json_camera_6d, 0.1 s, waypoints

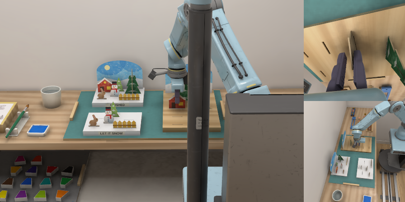R 93 -12 1859, 2 91 41, 2 -42 91, 15. Camera 846, -2 -91 -42
{"arm": {"position": [0.093, -0.012, 1.859], "rotation": [-1.000, 0.016, 0.024, 0.015, -0.415, 0.910], "gripper": 0.015}}

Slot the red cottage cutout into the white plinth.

{"arm": {"position": [0.092, -0.012, 1.859], "rotation": [-0.999, 0.014, 0.032, 0.023, -0.416, 0.909], "gripper": 0.000}}
